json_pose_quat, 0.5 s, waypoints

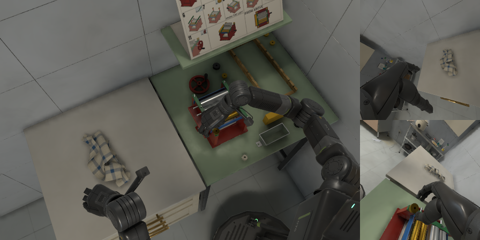R 453 -277 151, 0 0 -100, 60 80 0, 33, tips 7 23 124, 24 71 125, 6 71 125, -10 40 66, -22 39 59. L 597 152 387, 0 0 -100, -100 0 0, 96, tips 15 12 123, 21 -106 124, 4 -106 125, -13 -107 122, -28 -104 102. Base. Camera 310 201 1329, 22 -36 -91, -89 -45 -3
{"right": {"position": [0.453, -0.277, 0.151], "rotation": [0.001, 0.317, 0.948, 0.000], "gripper": 0.033, "thumb": [0.007, 0.023, 0.124], "index": [0.024, 0.071, 0.125], "middle": [0.006, 0.071, 0.125], "ring": [-0.010, 0.040, 0.066], "little": [-0.022, 0.039, 0.059]}, "left": {"position": [0.597, 0.152, 0.387], "rotation": [0.001, 0.707, -0.707, -0.001], "gripper": 0.096, "thumb": [0.015, 0.012, 0.123], "index": [0.021, -0.106, 0.124], "middle": [0.004, -0.106, 0.125], "ring": [-0.013, -0.107, 0.122], "little": [-0.028, -0.104, 0.102]}, "base": [0.000, 0.000, 0.000]}

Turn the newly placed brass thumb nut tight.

{"right": {"position": [0.442, -0.261, 0.150], "rotation": [-0.001, 0.318, 0.948, 0.001], "gripper": 0.025, "thumb": [0.019, 0.020, 0.125], "middle": [0.006, 0.070, 0.125], "little": [-0.021, 0.039, 0.059]}, "left": {"position": [0.595, 0.152, 0.387], "rotation": [0.000, 0.707, -0.707, 0.000]}}
